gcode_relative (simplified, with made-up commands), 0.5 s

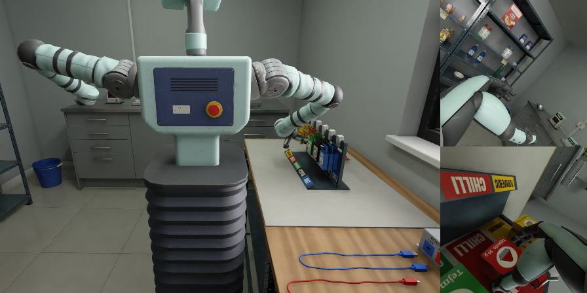R 437 -527 121, -5 -93 -37, 98 2 -18, 68, tips 12 -1 105, 18 79 105, 3 79 105. L 459 597 392, 100 0 -1, 0 -100 -1, 65, tips 13 0 104, 18 -78 105, 3 -78 105. Base. Camera -848 -76 538, 94 0 -33, 0 -100 0

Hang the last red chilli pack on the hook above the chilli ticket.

T1 G91 G1 X-0.1 Y13.2 Z-0.4 A0.0 B0.0 C0.0 S67.5
T1 M100 (thumb) 1.0 0.8 0.0
T2 G91 G1 X0.0 Y0.0 Z0.0 A0.0 B0.0 C0.0 S65.6
